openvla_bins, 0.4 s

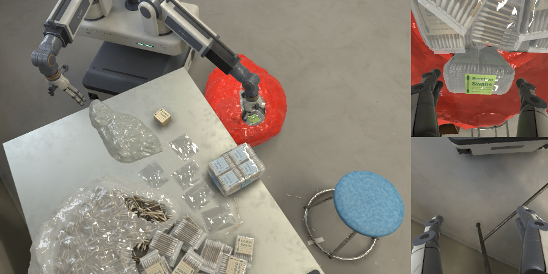R -610 -175 1481, 0 48 88, 96 24 -13, 126, tips 0 -75 146, 12 74 147, -12 74 147. L 243 -88 1689, 16 64 75, 87 -46 21, 126, tips 0 76 145, 12 -76 146, -12 -75 146. Camera 1597, 0 -48 -88

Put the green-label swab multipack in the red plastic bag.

128 128 128 128 128 128 255 128 128 128 128 128 128 128 128 128 128 111 97 128 126 124 212 128 116 128 128 141 128 128 142 128
